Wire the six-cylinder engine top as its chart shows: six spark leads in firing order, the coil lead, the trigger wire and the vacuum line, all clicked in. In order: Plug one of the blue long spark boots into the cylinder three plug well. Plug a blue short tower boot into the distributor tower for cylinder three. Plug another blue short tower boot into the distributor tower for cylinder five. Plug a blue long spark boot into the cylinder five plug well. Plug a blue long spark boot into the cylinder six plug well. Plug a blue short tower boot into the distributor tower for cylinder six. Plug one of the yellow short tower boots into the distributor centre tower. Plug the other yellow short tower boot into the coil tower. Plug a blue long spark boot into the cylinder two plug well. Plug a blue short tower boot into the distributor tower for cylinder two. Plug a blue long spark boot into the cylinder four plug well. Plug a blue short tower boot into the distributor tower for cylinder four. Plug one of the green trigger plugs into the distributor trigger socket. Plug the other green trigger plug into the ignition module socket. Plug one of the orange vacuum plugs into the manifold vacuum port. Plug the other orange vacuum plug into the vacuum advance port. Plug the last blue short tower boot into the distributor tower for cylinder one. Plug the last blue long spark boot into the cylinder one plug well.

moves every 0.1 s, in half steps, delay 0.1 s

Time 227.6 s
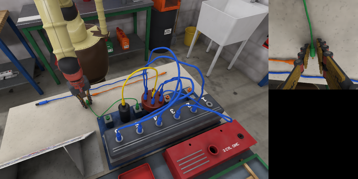C549 R432659365498600503415500447019e419497410

hold
hold
R499498503
hold
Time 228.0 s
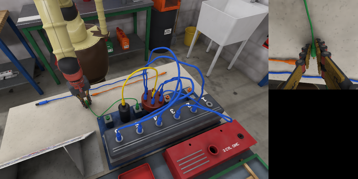C549 R432659365498600503415500447013e419497410

hold
R498488501
R498464501
R500436500496500497500
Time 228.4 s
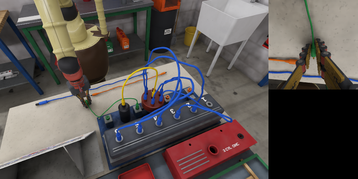C549 R432658365498600503415500447012e419496411

R504410498494498497500
R507394496492496493500
R510384493489496492500
R510384490485494490500
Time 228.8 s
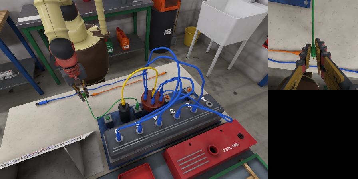C549 R434639364501600498416500446012e415486423

R515384485478492485500
R516396484472490479500
R516420482468490474500
R516444482468488474500
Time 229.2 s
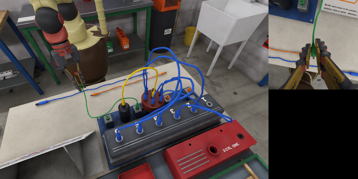C549 R437617361514597480419500441012e408475443

R511466483472490477500
R509478486478492480500
R506484490480494484500
R504484491480494484500
